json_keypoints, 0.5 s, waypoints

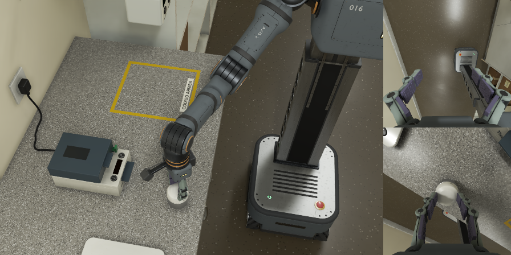R 582 -449 76, 1 -1 -100, -80 -60 0, 48. L 399 341 294, 0 0 -100, 0 -100 0, 106. Camera 1183 -308 1156, -60 -10 -79, -18 98 1
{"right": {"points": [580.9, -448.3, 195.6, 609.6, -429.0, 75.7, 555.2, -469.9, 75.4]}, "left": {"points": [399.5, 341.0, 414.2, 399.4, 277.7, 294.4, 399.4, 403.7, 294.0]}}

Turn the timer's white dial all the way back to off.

{"right": {"points": [582.1, -447.6, 177.8, 601.2, -424.2, 57.6, 561.8, -471.8, 57.9]}, "left": {"points": [401.8, 339.1, 414.6, 401.7, 276.1, 294.6, 401.7, 402.1, 294.5]}}
